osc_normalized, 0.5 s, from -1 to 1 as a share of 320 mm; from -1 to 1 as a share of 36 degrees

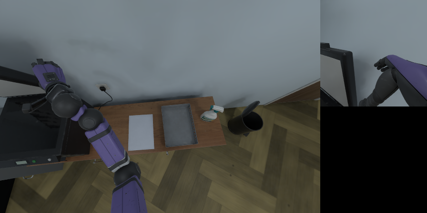R 475 499 1367, 19 73 -65, 76 31 57, 93, tips 15 -10 122, 22 104 119, 4 105 123, -12 105 119, -28 101 99. Base. Camera 255 6 1773, 36 4 -93, 12 -99 0

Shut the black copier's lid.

[0.029, 0.307, 0.103, 0.144, 0.024, 0.052, -1.00, 0.000, 0.000, 0.000, 0.000, 0.000, 0.000, 0.000, 0.000, 0.000, 0.000, 0.000, 0.000, 0.000, 0.000, 0.000, 0.000, 0.000, 0.000]
